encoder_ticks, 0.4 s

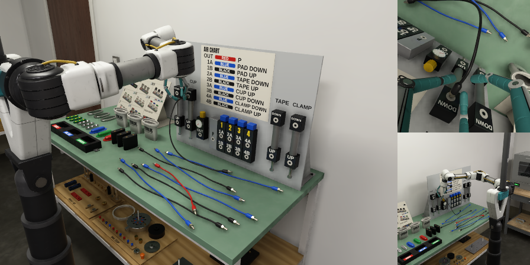R joints 97 11 -90 81 80 -87 -20, 699 61 283, 30 0 -95, -2 100 0, 30, tips 0 -23 199, 18 10 199, -18 10 199. Torso joints 493. Base. Camera -223 -933 668, 67 63 -38, 69 -72 1
3147,2168,1026,2974,2954,1064,1817,30,0,-23,199,18,10,199,-18,10,199,493,0,0,2048

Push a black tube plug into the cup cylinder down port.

3152,2162,1026,2951,2992,1051,1801,12,0,-14,200,10,6,200,-9,5,200,494,0,0,2048
